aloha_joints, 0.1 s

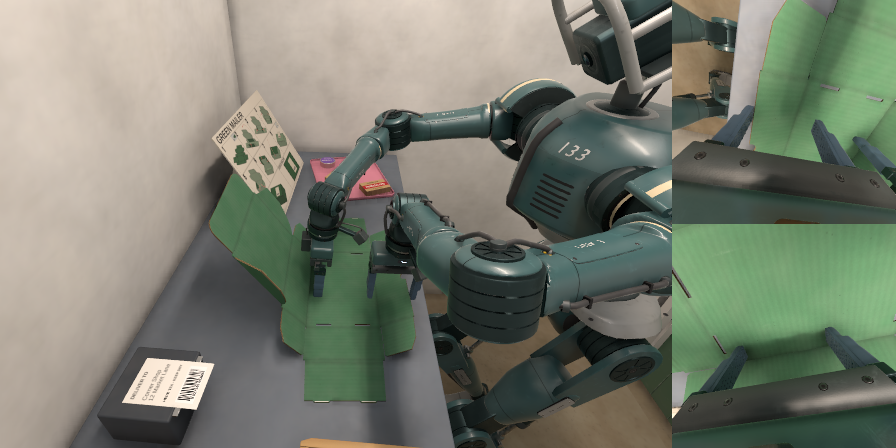R joints 80 14 -95 73 -102 78 -119, 531 -41 16, 8 -1 -100, 0 100 -1, 110. L joints 95 24 -109 113 84 -72 1, 373 50 49, 5 0 -100, 100 1 5, 82. Torso joints 335. Base. Camera 505 595 615, -2 -81 -58, -100 1 2
[1.653, 0.410, -1.908, 1.979, 1.464, -1.262, 0.023, 0.74, 1.398, 0.243, -1.658, 1.274, -1.773, 1.370, -2.083, 1.00, 0.335, 0.000, 0.000, 0.000]

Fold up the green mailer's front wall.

[1.688, 0.426, -1.887, 1.957, 1.491, -1.265, -0.015, 0.73, 1.379, 0.213, -1.688, 1.239, -1.785, 1.381, -2.097, 1.00, 0.339, 0.000, 0.000, 0.000]
